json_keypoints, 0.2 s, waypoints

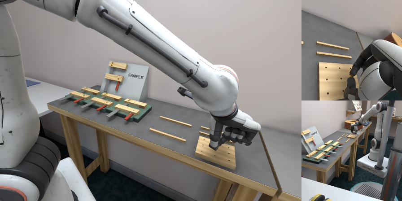R 562 -231 50, 9 -2 -100, 97 -22 9, 0, tips 25 53 154, 26 79 157, 10 64 90, -14 60 80, -32 59 73. Base. Camera 95 -330 392, 65 63 -42, 72 -69 6
{"arm": {"points": [550.6, -228.9, 169.8, 551.9, -228.9, 49.4, 571.3, -233.2, 51.3], "thumb": [24.6, 52.6, 153.8], "index": [25.9, 79.3, 156.6], "middle": [9.5, 64.0, 89.8], "ring": [-14.5, 60.3, 80.0], "little": [-31.6, 58.8, 73.0]}, "base": [0.0, 0.0, 0.000]}

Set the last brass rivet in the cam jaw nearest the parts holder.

{"arm": {"points": [543.8, -134.6, 188.3, 544.9, -134.5, 67.9, 564.4, -138.8, 69.7], "thumb": [25.8, 59.9, 151.0], "index": [27.0, 72.2, 153.5], "middle": [9.5, 64.0, 88.9], "ring": [-14.5, 61.3, 79.0], "little": [-30.2, 59.0, 72.9]}, "base": [0.0, 0.0, 0.001]}
